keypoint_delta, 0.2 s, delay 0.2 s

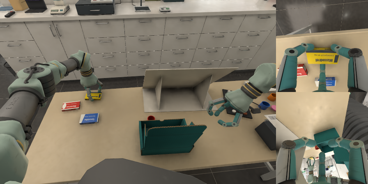R 324 484 321, -49 86 -11, -57 -42 -71, 36, tips 0 -26 133, 23 13 132, -22 13 132. L -279 607 580, 0 100 -4, 86 2 51, 62, tips 0 36 146, 31 -15 146, -42 -22 147. Base. Camera 623, 0 72 70, 100 0 0

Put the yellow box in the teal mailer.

R500500500502502504497498497t500499500i500500500m500500500 L500481501484499489517500509t499484495i476503493m537520486 B500500500
